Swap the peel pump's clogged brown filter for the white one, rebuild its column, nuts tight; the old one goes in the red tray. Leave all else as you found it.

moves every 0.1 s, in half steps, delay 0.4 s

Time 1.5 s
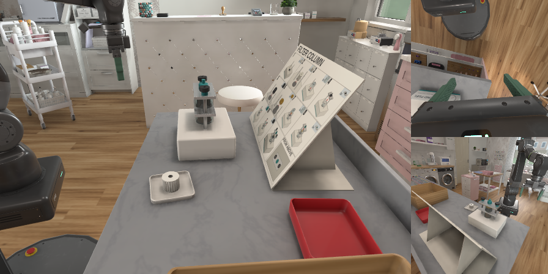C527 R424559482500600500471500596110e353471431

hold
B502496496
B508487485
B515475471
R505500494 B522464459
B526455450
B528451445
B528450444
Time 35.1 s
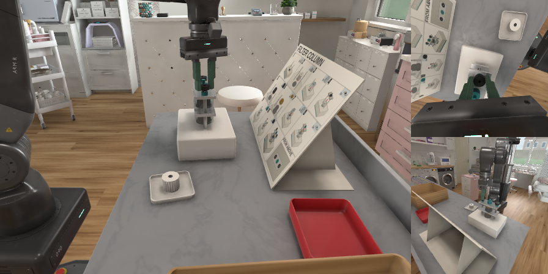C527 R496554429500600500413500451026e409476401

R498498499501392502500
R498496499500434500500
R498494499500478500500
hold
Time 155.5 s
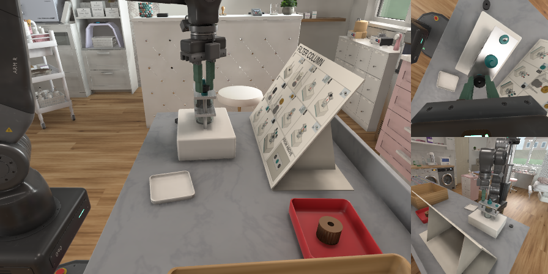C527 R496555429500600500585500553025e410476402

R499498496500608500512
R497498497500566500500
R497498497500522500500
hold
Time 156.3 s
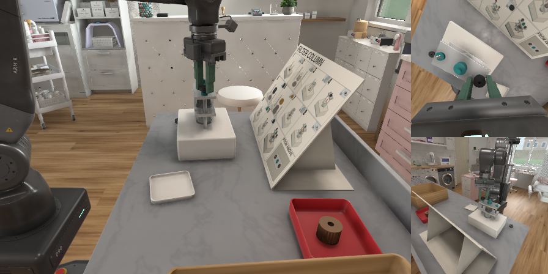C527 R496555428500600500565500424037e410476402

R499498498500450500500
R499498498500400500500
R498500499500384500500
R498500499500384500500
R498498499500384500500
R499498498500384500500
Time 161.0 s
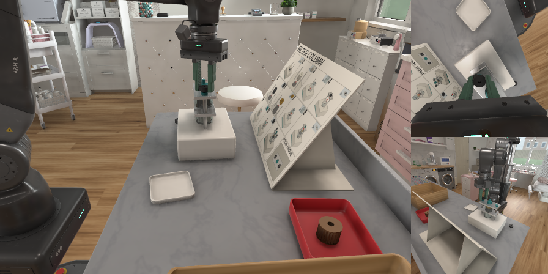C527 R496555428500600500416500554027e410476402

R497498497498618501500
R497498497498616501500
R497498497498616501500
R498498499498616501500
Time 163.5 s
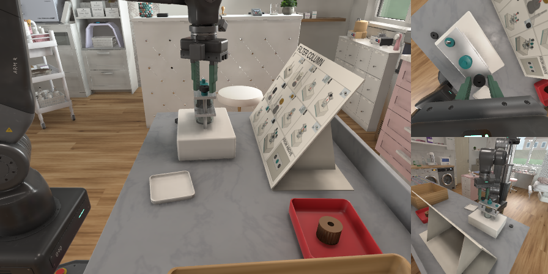C527 R496555428500600500593500463037e410476402

R498498499500384500500
R499498498501382502500
R499498498501382502500
R498500501500384500500
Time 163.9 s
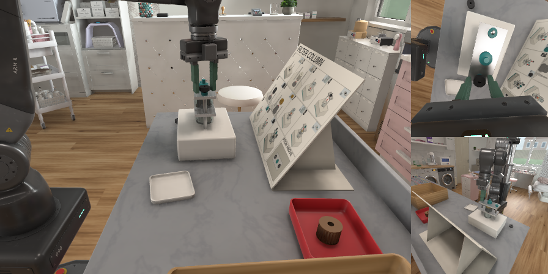C527 R496556428500600500581500559037e410476402

R498500501500384500500
R498498499500384500500
R499498498500384500500
R498498499500384500500
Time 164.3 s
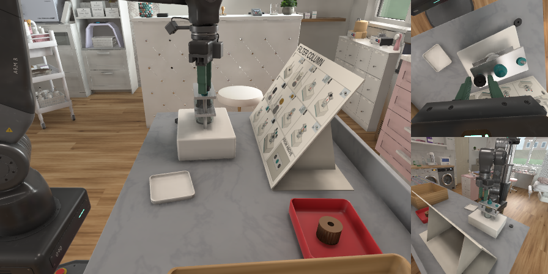C527 R496556428500600500504500600037e410476402

R498498499500384500500
R498498499500384500500
R499500498500382500500
R499500498500382500500
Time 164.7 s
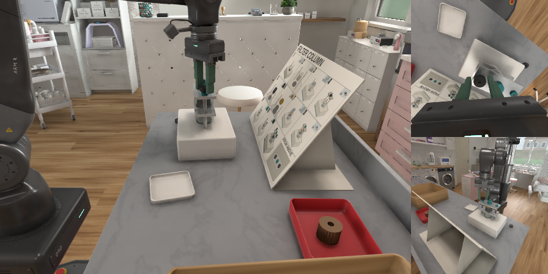C527 R496555428500600500433500574037e410476402

R498498499500384500500
R498498499500384500500
R498498499500384500500
R498498499500384500500
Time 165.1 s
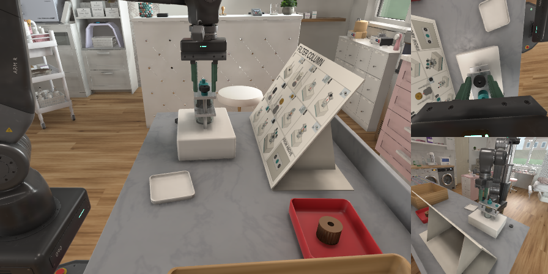C527 R496556428500600500400500493037e410476402

R498498499500384500500
R499500498500384500500
R499500498500392500463
R498498499500432500500
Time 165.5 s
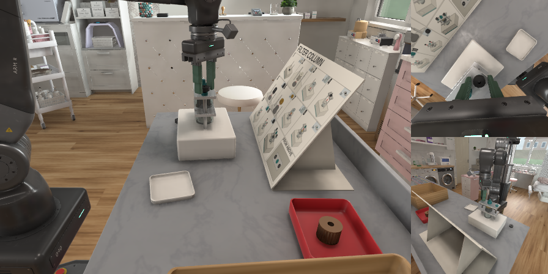C527 R496555428500600500443500418037e410476402

hold
hold
hold
R499498498500500500500
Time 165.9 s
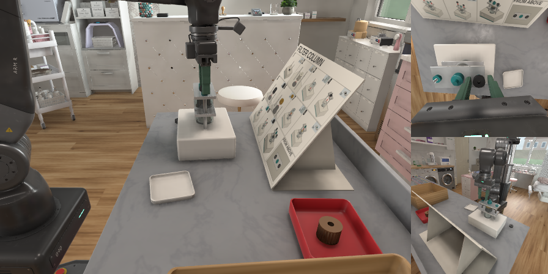C527 R496556428500600500524500403037e410476402

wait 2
R499498498500546500500
R499498498500590500500
R499498498500604500500
R499498498500606500500
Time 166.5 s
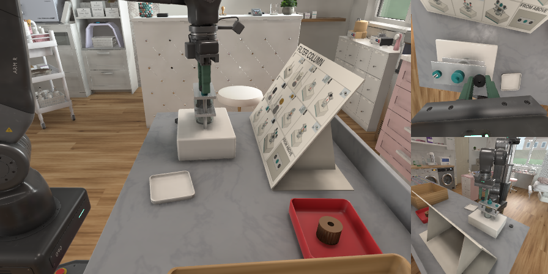C527 R496555428500600500525500403026e410476402

R499498498500606500500
R499498498500606500500
R499500496499606498500
R499500496499606498500
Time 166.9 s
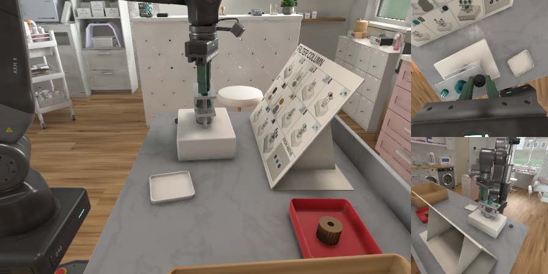C527 R496555428500600500462500408026e410476402

R499498496500606500500
R499498496500606500500
R499498496500606500500
R499498496499606498500
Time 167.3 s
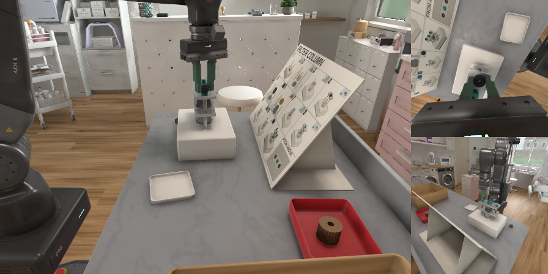C527 R496556429500600500403500474026e410476402

R499500496499606498500
R499500496500606500500
R497498497498606501500
R497498497498606501500
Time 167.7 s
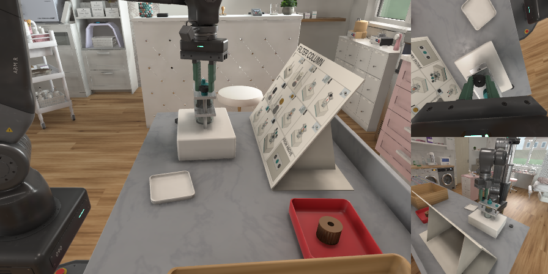C527 R496556429500600500410500543026e410476402

R497498497500606500500
R497498497500606500500
R497498497498606501500
R497498497498602501500
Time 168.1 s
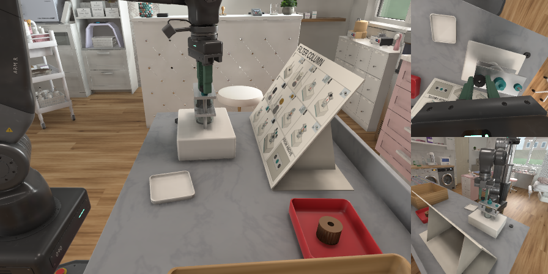C527 R496556428500600500470500595026e410476402

R498498499500580500500
R498498499500558500500
R498498499498548501500
R498498499498546501500
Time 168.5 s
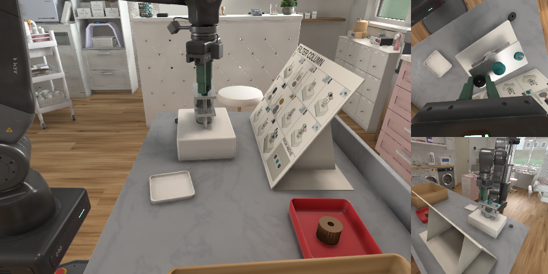C527 R496556428500600500548500588026e410476402

R498498499500546500500
R498498499500546500500
R498498499500546500500
R498498499500546500500
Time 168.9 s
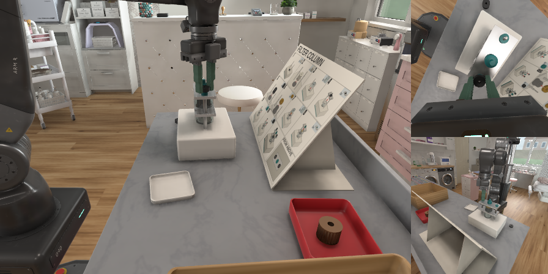C527 R496556428500600500582500558026e410476402

R498498499500536500500
R498498499500524500500
R498498499500518500500
R498498499500518500500
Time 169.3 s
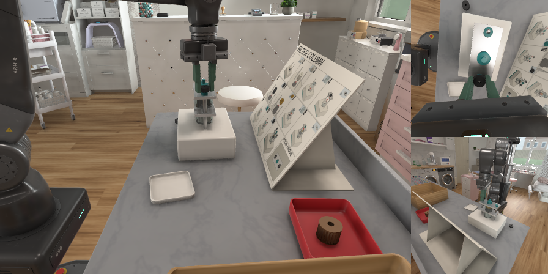C527 R496556428500600500596500527026e410476402

R498498499500518500500
R498498499500518500500
R498498499500518500500
R498498499500498500500
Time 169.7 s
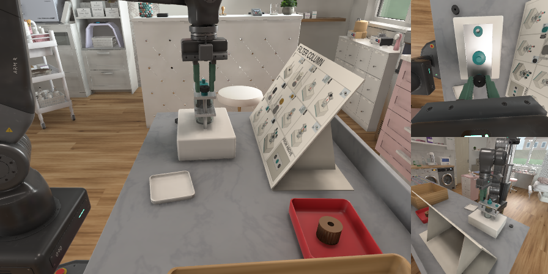C527 R496556428500600500599500511026e410476402

hold
hold
hold
hold
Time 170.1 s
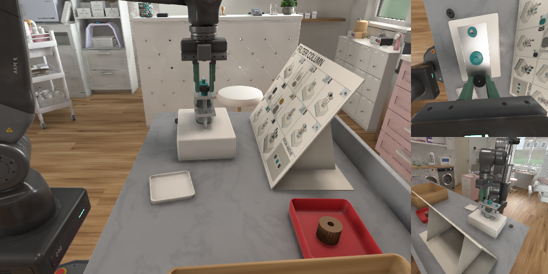C527 R496556428500600500600500502026e410476402

R498498499500500500516
hold
hold
hold
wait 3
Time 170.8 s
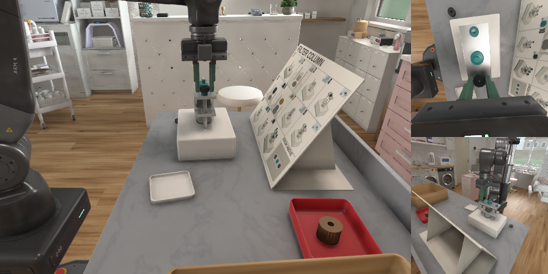C527 R496556428500600500600500505026e410476402

hold
R498476499
R498456501500496500500
R494456508500482500500
R489468518500466500503
R482482530500440500500
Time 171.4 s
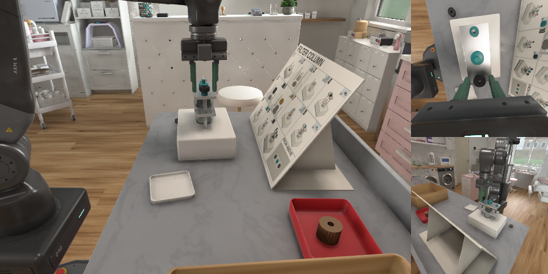C527 R496555428500600500600500505042e410476402

R477494542500418500500
R473498550500408500500
R471498550501404502500
R471500550501402502500
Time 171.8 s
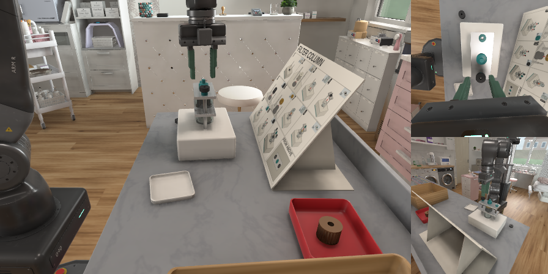C527 R494547431500600500597500524042e408476401

R474500552502402499500
R474498552502402499500
R473498550501402502500
R473500550501402502500
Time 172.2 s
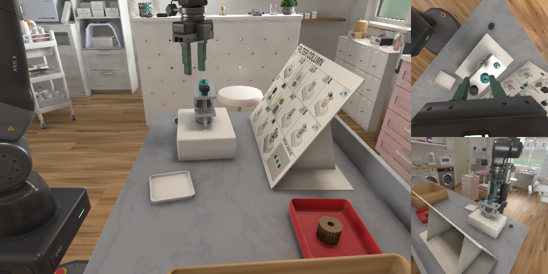C527 R489546442500600500557501582045e406476404

R473500550500402500500
R471498550500402500500
R471500550500402500500
R473508550502402499500
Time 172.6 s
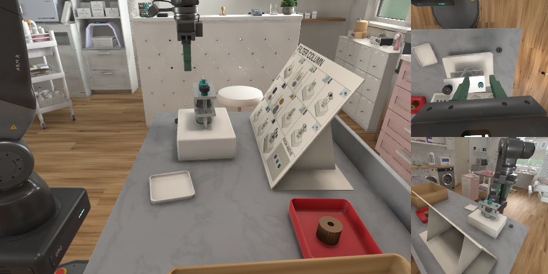C527 R483546454500600500485500599045e404476407

R475520549501404502500
R478544544501414502500
R479570535500428500500
R484594524502448499500
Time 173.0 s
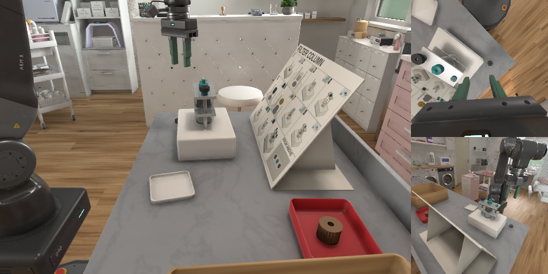C527 R477547466500600499421501561045e403477411

R490612516502466499500
R496618507500482500500
R498614501
R499588498
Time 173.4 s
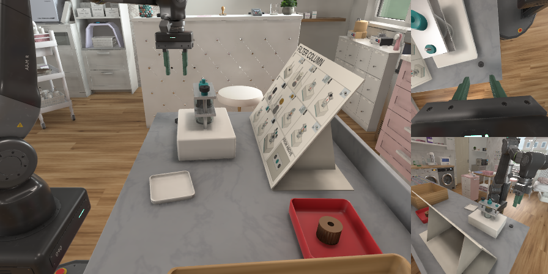C527 R472559475500600499400500505045e404478416

R499556496
R497526497
R498508499
hold
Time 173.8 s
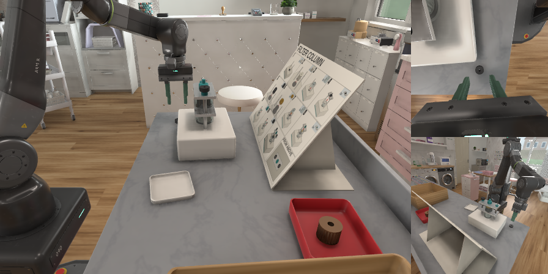C527 R472585477500600499400499493045e409482424

R499498498
hold
hold
R499498498
hold
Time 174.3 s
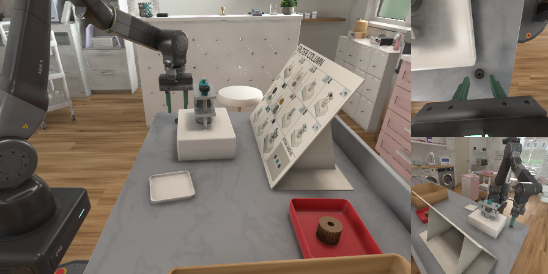C527 R472590477500600499400500493045e411484426

hold
R499518498
R499538498
R499544498
R498538499
R498522499
R499506498
hold
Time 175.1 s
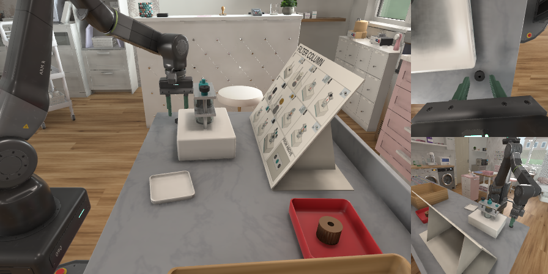C527 R472595477500600499400500493045e412485428

R499498498502500499460
R498498499502500499460
R498498499500500500460
R499498498500500500461
